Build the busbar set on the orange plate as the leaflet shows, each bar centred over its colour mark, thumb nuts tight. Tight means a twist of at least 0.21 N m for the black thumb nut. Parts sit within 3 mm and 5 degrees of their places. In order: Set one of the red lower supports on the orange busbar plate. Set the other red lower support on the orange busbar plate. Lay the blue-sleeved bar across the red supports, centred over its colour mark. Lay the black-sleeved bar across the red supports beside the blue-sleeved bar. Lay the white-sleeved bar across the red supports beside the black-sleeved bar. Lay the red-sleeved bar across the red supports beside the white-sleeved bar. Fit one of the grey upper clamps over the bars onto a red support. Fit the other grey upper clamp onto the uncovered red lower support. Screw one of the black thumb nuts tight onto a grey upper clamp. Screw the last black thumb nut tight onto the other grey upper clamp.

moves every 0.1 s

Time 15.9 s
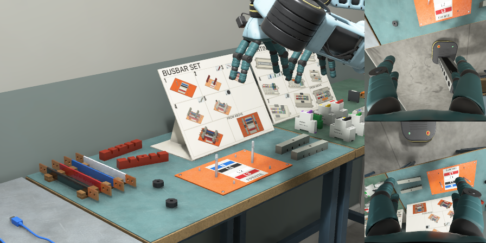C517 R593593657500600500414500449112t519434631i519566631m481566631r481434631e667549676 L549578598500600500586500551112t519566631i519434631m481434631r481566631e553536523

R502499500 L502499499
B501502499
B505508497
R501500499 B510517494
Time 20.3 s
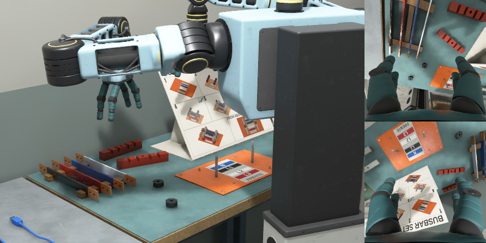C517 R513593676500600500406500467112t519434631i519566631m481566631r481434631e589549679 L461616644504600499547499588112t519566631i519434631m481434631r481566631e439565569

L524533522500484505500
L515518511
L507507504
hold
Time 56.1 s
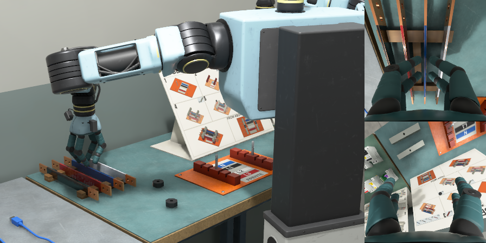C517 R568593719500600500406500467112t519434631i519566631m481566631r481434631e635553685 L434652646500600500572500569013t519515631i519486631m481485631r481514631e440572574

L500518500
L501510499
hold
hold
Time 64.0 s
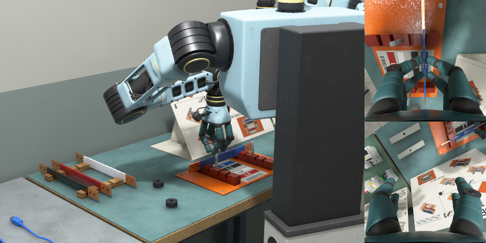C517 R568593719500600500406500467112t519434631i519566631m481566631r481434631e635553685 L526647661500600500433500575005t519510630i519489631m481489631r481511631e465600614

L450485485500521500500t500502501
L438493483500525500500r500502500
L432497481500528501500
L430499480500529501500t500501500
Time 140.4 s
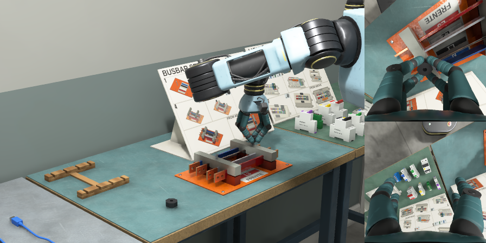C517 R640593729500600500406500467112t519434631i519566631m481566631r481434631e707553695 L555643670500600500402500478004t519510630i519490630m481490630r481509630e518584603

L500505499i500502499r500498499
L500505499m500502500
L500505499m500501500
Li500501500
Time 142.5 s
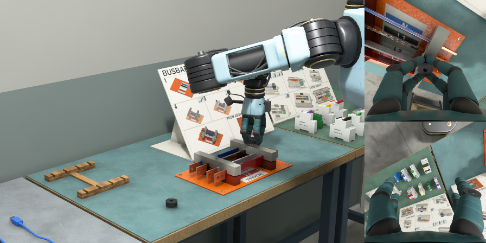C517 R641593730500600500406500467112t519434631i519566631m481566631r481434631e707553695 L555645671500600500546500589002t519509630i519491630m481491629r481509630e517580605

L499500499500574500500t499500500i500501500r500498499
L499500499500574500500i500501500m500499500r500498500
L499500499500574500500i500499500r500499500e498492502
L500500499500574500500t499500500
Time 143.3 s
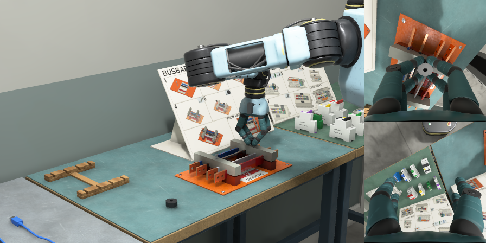C517 R641593730500600500406500466112t519434631i519566631m481566631r481434631e707553695 L555645671500600500591500459004t519510631i519490630m481490630r481510631e516576606

L499500499500574500500
L499500499500574500500m500499501
L499500499500574500500i500501500m500500501
L499500499500573500500t500499500m500501500r500497499
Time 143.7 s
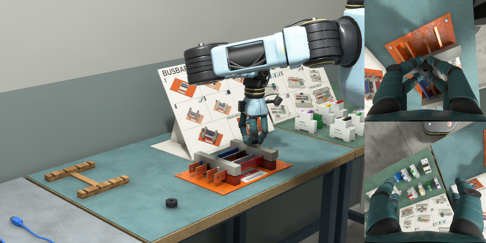C517 R641593730500600500406500467112t519434631i519566631m481566631r481434631e707553695 L555645671500600500524500403004t519510631i519490630m481490630r481510630e516575606

L499500499500570500500
L499500499500551500500r500498500
Li500501500m500499500r500499500
L500500499500512500500t500501500i500500501
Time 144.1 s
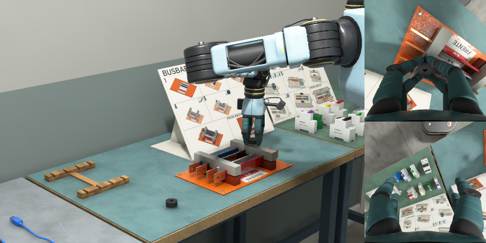C517 R641593729500600500406500467112t519434631i519566631m481566631r481434631e707553695 L555645671500600500472500404004t519509631i519490630m481490630r481510631e516574607

hold
Lm500499501r500500499
Lr500501500
Li500499500
Lt499501500m500498500
Lt499504501i500496500m500495501r500504501
Lt499507501i500493501m500493501r500507501
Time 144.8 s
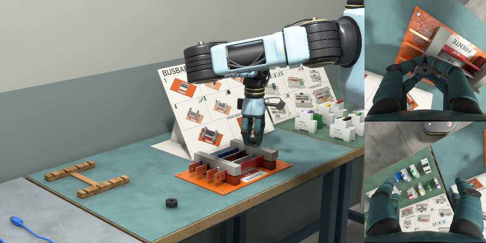C517 R641593729500600500406500466112t519434631i519566631m481566631r481434631e707553695 L555645670500600500469500405006t519511631i519489631m481489630r481511631e516574607

Lt500508500i500493500m500492501r500508500
Lt500507500i500493500m500493501r500506500
Lt500503500
Li500498500m500498500
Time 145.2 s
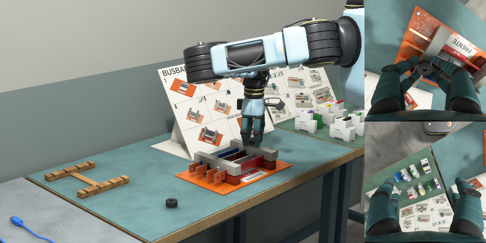C517 R640593730500600500406500466112t519434631i519566631m481566631r481434631e707553695 L555645671500600500469500405022t519519631i519481631m481482631r481518631e516574607

hold
L500499499500497500500i500501500
L500499499500491500500
L500498499500477500500m500501500e500498502
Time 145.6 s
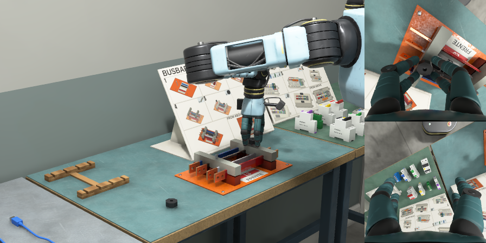C517 R640593729500600500406500467112t519434631i519566631m481566631r481434631e707553695 L555645670500600500474500403022t519519631i519481631m481481631r481519631e516574606

L501498499500457500500
L501499499500440500500
L501500499500430500500
L501500499500426500500
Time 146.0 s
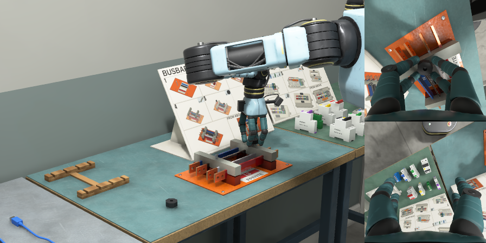C517 R640593729500600500406500467112t519434631i519566631m481566631r481434631e707553695 L555645671500600500535500406021t519519631i519481631m481482631r481519631e516575606

L500499499500425500500
L500499499500424500500
L500499499500424500500
L501500499500424500500
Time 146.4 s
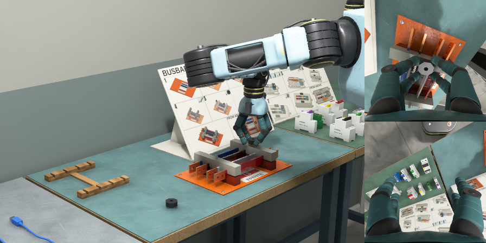C517 R640593729500600500406500466112t519434631i519566631m481566631r481434631e707553695 L555645671501600500589500454021t519519631i519481631m481482631r481519631e516576606

L501500499500425501500e501503501
L501500499500425501500
L501499499500424501500
L501499499500424500500
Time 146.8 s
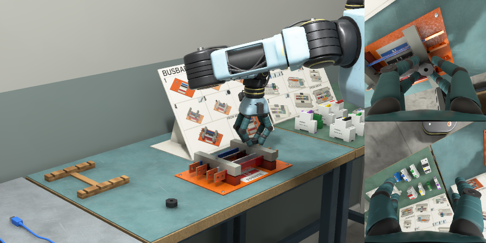C517 R640593729500600500406500466112t519434631i519566631m481566631r481434631e707553695 L555645671500600500590500544021t519519631i519481631m481482631r481519631e516578605

L501499499500424500500
L501500499500425500500
L500500499500424500500
L500500499500424500500
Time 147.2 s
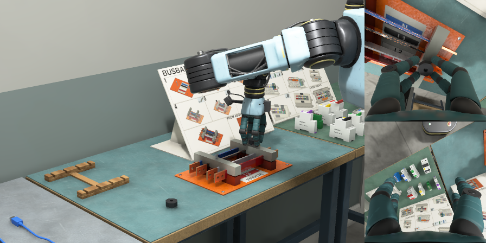C517 R640593729500600500406500467112t519434631i519566631m481566631r481434631e707553695 L555645670500600500529500596021t519519631i519481631m481482631r481519631e517580605

L500499499500424501500
L501499499500425501500e502504502
L501499500500425501500
L501500499500425500500
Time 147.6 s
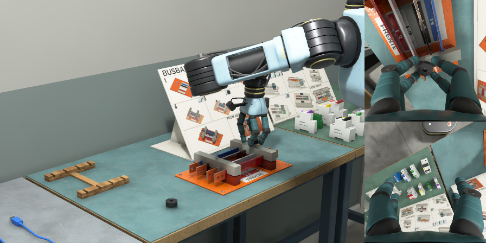C517 R640593729500600500406500467112t519434631i519566631m481566631r481434631e707553695 L555645671499600500449500586021t519519631i519481631m481482631r481519631e517581605

L501500499500424500500
L501499499500424500500
L501499499500424500500
L500499500500424500500
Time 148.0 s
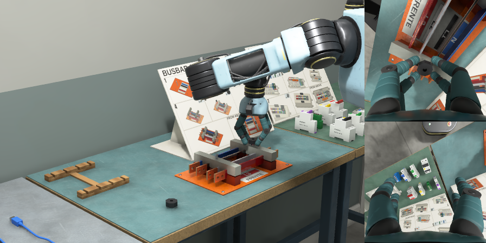C517 R640593729500600500406500466112t519434631i519566631m481566631r481434631e707553695 L555645670500600500402500520021t519519631i519481631m481482631r481519631e518583604

L500500499500424500500
L500500499500437500500e501503500
L501500499500459500500
hold
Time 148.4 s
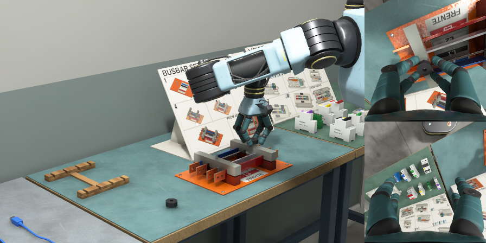C517 R640593729500600500406500467112t519434631i519566631m481566631r481434631e707553695 L555645671500600500410500457021t519519631i519481631m481482631r481519631e518585604

hold
hold
hold
Lt500495500i500504500m500505500r500495500
hold
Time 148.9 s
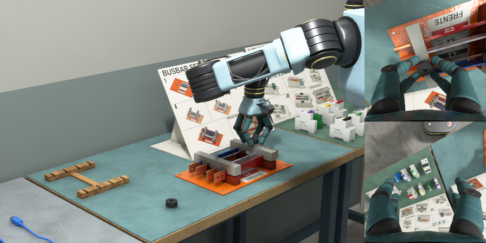C517 R640593729500600500406500467112t519434631i519566631m481566631r481434631e707553695 L555645671500600499411500454021t519519631i519482631m481482631r481519631e518585604

Lt500495500i500505500m500505500r500495500
Lt500495500i500505500m500505500r500495500
hold
Lt500490496i500515494m500516493r500485494
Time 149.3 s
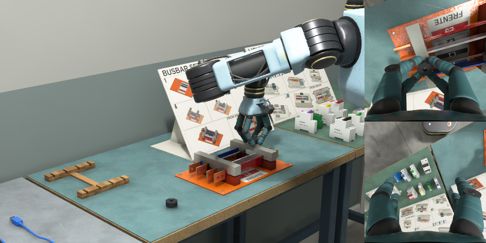C517 R640593729500600500406500466112t519434631i519566631m481566631r481434631e707553695 L555645671500600499411500455010t519512632i519487631m481487632r481512631e518585604

Lt500479489i500529483m500530482r500471483
L500500499500505500500i500528483m500530482r500472483
L500499499500514500500t500490495i500517491m500517491r500484491
L500499499500533500500t499496499i500510496m500510496r500491496
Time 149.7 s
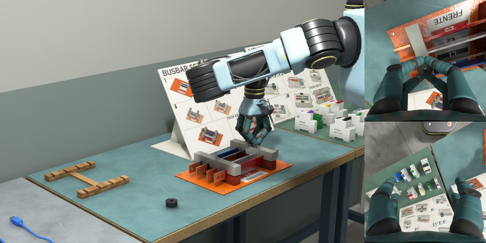C517 R640593730500600500406500467112t519434631i519566631m481566631r481434631e707553695 L555645671500600499409500459000t520505628i519492629m481494629r481506629e518585604

L500499498500552500500t499497499i500509496m500509496r500492496
L500499498500566500500t499499500i500507498m500506498r500494498
L500499498500573500500i500506498m500505498r500494498
L499499498500575500500t499499500r500495498
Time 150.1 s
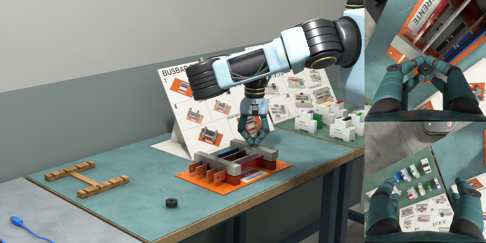C517 R641593730500600500406500467112t519434631i519566631m481566631r481434631e707553695 L555645671500600499402500520000t520507629i519491630m481493630r481508630e518583604

L499500498501576500500t499499500i500505498m500504498r500496498
L499500498501576500500t499500500i500503499m500502499r500497499
L499500498500576500500t499501500i500502499m500501499r500498499
L499500499500576500500i500501500m500501500r500499500
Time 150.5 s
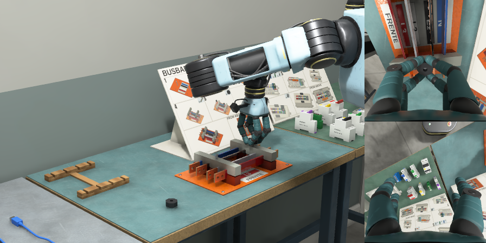C517 R641593730500600500406500467112t519434631i519566631m481566631r481434631e707553695 L555645671500600500448500586001t520507630i519491630m481492630r481508630e517582604

L499500499500576500500t499501501m500500501r500499500e499493504
L499500499500576500500m500501500
L499500499500576500500
L499500499500576500500t499501500m500500499r500499500
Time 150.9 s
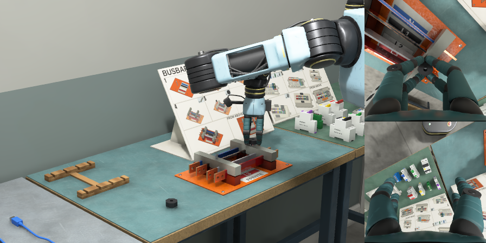C517 R641593729500600500406500466112t519434631i519566631m481566631r481434631e707553695 L555645670500600500529500596002t519508630i519490631m481492630r481509630e517580605

L499500499500576500500m500499500
L499500499501576500500
L499500499501576500500r500499500
L499500499500575500500i500499500r500499500
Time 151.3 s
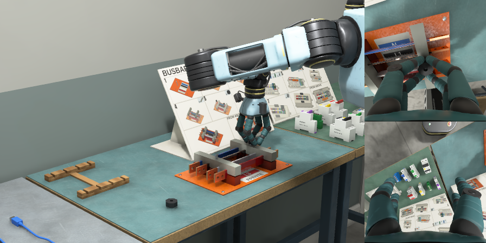C517 R641593730500600500406500466112t519434631i519566631m481566631r481434631e707553695 L555645670500600500590500543002t519509630i519491630m481492630r481509631e516578605

L500500499500575500500r500500499
L500500499500576500500t499501501r500499500e499492504
L500500499500576500500r500499500
L500499499500576500500
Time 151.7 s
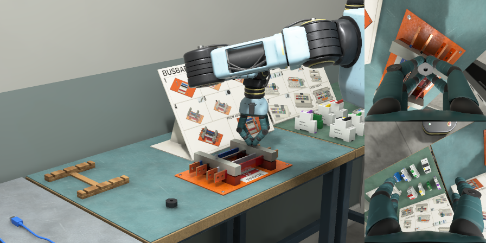C517 R641593730500600500406500466112t519434631i519566631m481566631r481434631e707553695 L555645671500600500596500473002t519509630i519490630m481492630r481509631e516576606

L500499499500576500500
L500500499500576500500
L500500499500576500500
L500500499500576500500
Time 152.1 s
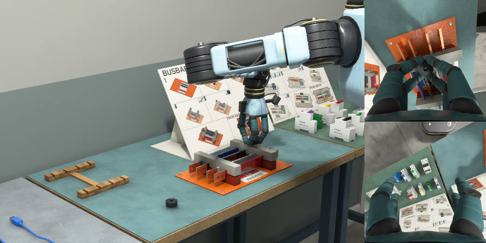C517 R641593730500600500406500467112t519434631i519566631m481566631r481434631e707553695 L555645671500600500545500411003t519509631i519490630m481492630r481509631e516575606

L500500499500572500500m500499500
L500500499500553500500
Li500501500r500501500
hold
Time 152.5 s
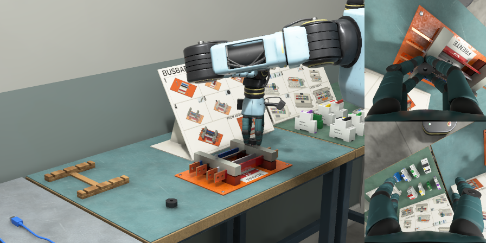C517 R641593729500600500406500467112t519434631i519566631m481566631r481434631e707553695 L555645671501600500472500404003t519508631i519489631m481491630r481509631e516574607

hold
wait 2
Lt499502500i500499500m500498500r500501500
Lt499505500i500497500m500495500r500505500
Lt499509501i500493501m500492501r500508501
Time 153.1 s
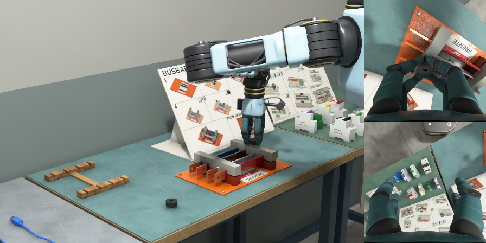C517 R641593729500600500406500466112t519434631i519566631m481566631r481434631e707553695 L555645671500600500469500405004t519509630i519489631m481490630r481510630e516574607

Lt499509501i500492501m500491501r500509501
L500499499t500507501i500492501m500492501
Lt500503500i500494500
Li500498500m500498500
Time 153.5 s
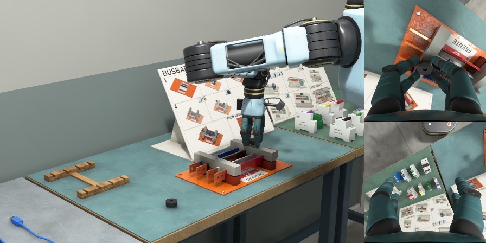C517 R640593730500600500406500467112t519434631i519566631m481566631r481434631e707553695 L555645671500600500469500405022t519519631i519481632m481481631r481518631e516574607

hold
L501499499500497500500i500501500
L500500499500492500500
L500500499500478500500
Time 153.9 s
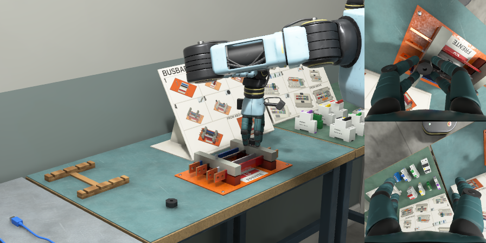C517 R640593729500600500406500466112t519434631i519566631m481566631r481434631e707553695 L555645670500600500474500403022t519519631i519481631m481481631r481519631e516574607

L500500499500458500500
L501499499500440500500
L501499500500430500500
L501499499500426500500e501502501
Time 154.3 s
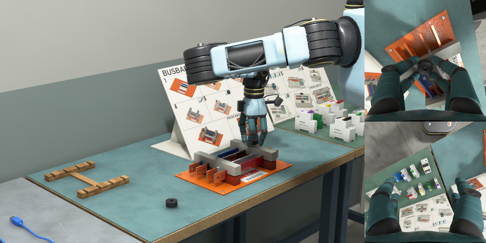C517 R640593729500600500406500467112t519434631i519566631m481566631r481434631e707553695 L555645670501600500535500406022t519519631i519481631m481481631r481519631e516575606

L501500499500425500500
L501499499500424500500
L501500499500424500500
L501499499500424500500
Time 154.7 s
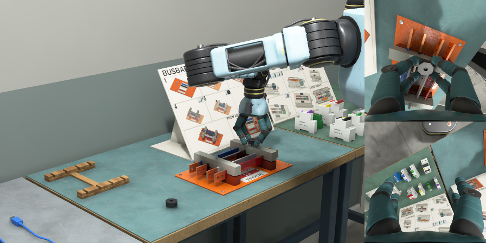C517 R640593729500600500406500466112t519434631i519566631m481566631r481434631e707553695 L555645670501600500593499463022t519519631i519481631m481481631r481519631e516576606

L500500499500424500500
L500499499500425501500
L500500499500425501500
L501499499500425501500
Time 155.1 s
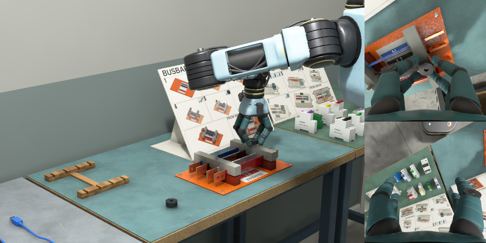C517 R640593729500600500406500467112t519434631i519566631m481566631r481434631e707553695 L555645670500600500590500543022t519519631i519481631m481481631r481519631e516578605

L501500499500424500500e501503501
L501499499500424500500
L501500499500424500500
L500499499500424500500
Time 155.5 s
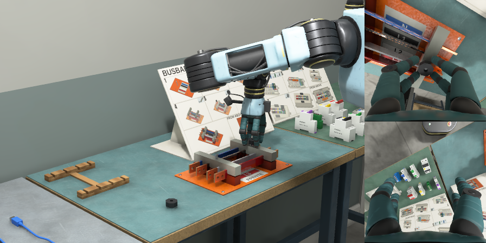C517 R640593729500600500406500467112t519434631i519566631m481566631r481434631e707553695 L555645670500600500529500596022t519519631i519481631m481481631r481519631e517579605

L501500499500424500500
L500499500500424501500
L501500499500425500500
L501499500500425500500
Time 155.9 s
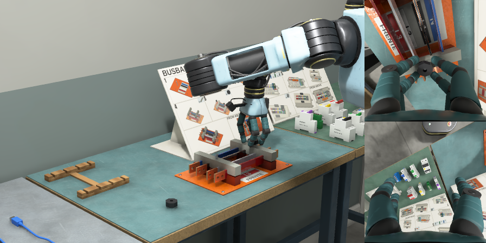C517 R640593729500600500406500467112t519434631i519566631m481566631r481434631e707553695 L555645670500600500449500586022t519519631i519481631m481481631r481519631e517581605

L501500499500425500500
L501499499500424500500
L500500499500424500500e502504501
L500499499500424500500
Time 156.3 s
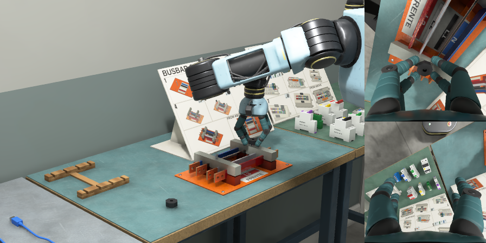C517 R640593729500600500406500466112t519434631i519566631m481566631r481434631e707553695 L555645670500600500402500520022t519519631i519481631m481481631r481519631e518583604

L500499499500424500500
L501499499500437500500
L501500499500459500500
hold
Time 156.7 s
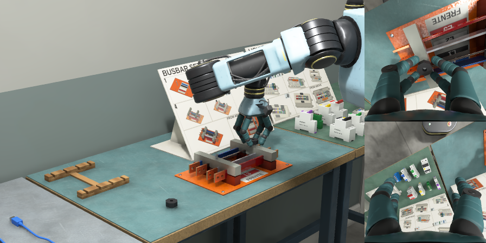C517 R640593729500600500406500467112t519434631i519566631m481566631r481434631e707553695 L555645671500600500409500457022t519519631i519481631m481481631r481519631e518585604

hold
hold
hold
Lt500495500i500506500m500505500r500494500
hold
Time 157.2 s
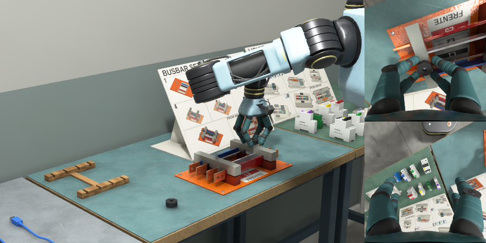C517 R640593729500600500406500467112t519434631i519566631m481566631r481434631e707553695 L555645671500600500411500455022t519519631i519481631m481481631r481518631e518585603

Lt500495500i500506500m500505500r500494500
Lt500495500i500505500m500505500r500496500
Lt500496499i500507498m500506498r500494498
Lt500489495i500518492m500517493r500483492
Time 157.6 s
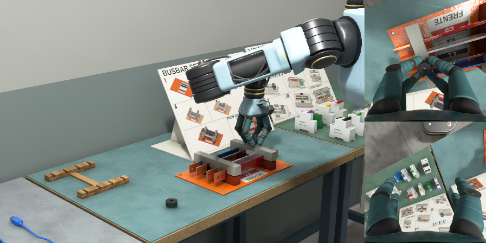C517 R641593729500600500406500467112t519434631i519566631m481566631r481434631e707553695 L555645671500600500411500455009t519512631i519487632m481487631r481511631e518585603

Lt500484492i500525487m500524488r500476487
L500499499500505500500t500489496i500517492m500517493r500484493
L500499499500514500500t500494498i500513494m500512495r500488495
L500499499500533500500t499497499i500511495m500508496r500491496
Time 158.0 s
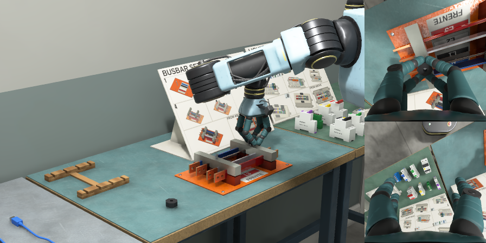C517 R641593730500600500406500466112t519434631i519566631m481566631r481434631e707553695 L555645671500600500409500459000t519506629i519491630m481492630r481507630e518585604

L500499499500552500500i500510496m500508497r500492497
L500499499500566500500t499499500i500506497m500504498r500495498
L500499499500573500500i500505498m500504499r500496499
L500500499500575500500t499499500m500503499r500497499
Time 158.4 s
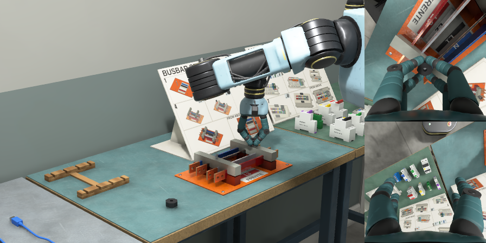C517 R641593730500600500406500467112t519434631i519566631m481566631r481434631e707553695 L555645671500600500402500520001t519507630i519490631m481491630r481508630e518583604

L500500499500576500500t499500500i500505498m500503499
L500500498500576500500i500504499m500502499r500498499
L500500498500576500500t500501500i500503499r500499499e498492503
L500500498500575500500i500502500m500501500r500499500
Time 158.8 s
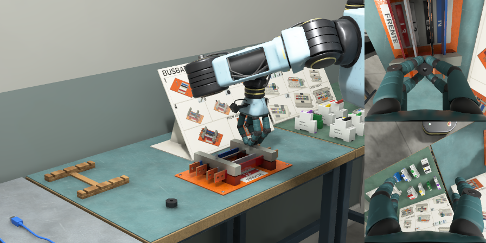C517 R641593730500600500406500467112t519434631i519566631m481566631r481434631e707553695 L555645671500600500449500586002t519508630i519490631m481491630r481509630e517582605

L499500499500575500500i500502499r500499500
L499500499500575500500
L499500499500576500500r500498499
L499500499501576500500
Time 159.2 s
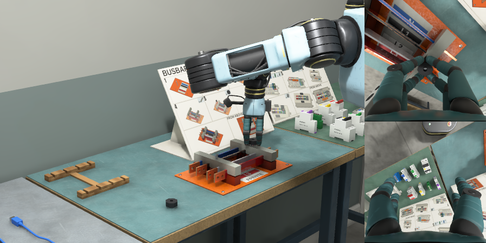C517 R641593729500600500406500466112t519434631i519566631m481566631r481434631e707553695 L555645671500600500518500598002t519509630i519490631m481491630r481509631e517580605

L499500499501576500500
L499500499500576500500i500503499
L499499499500576500500t499499500m500501499r500497499
L499499499500576500500m500502499
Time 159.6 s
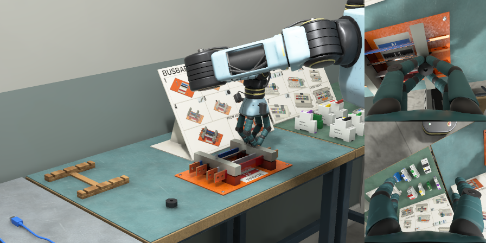C517 R641593729500600500406500467112t519434631i519566631m481566631r481434631e707553695 L555645671500600500590500544002t519509630i519491631m481492630r481510631e516578605

L500499499500575500500i500503499
L500500499500575500500e499493504
L500500499500575500500i500502499m500501500r500497499
L500499499500576500500t499500500m500499500r500498499
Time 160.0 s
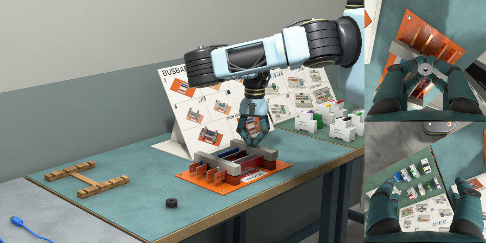C517 R641593730500600500406500466112t519434631i519566631m481566631r481434631e707553695 L555646671500600500593500463002t519509630i519491631m481492630r481510631e516576606

L500499499500576500500i500501499
L500499499500576500500
L500499499500576500500r500499500
L499499499500576500500i500503499m500501500r500498500
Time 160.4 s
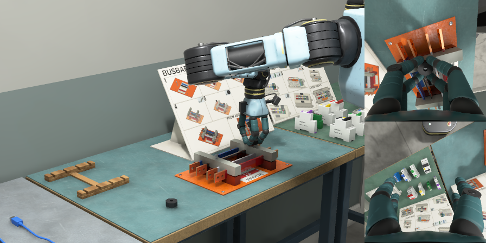C517 R641593730500600500406500467112t519434631i519566631m481566631r481434631e707553695 L555645671500600500545500411003t519509630i519490631m481491630r481510630e516575606

L499499499500572500500t500499500m500502499r500497499
L499499499500553500500i500504499
Li500503499
Lt499500500m500501500r500498499
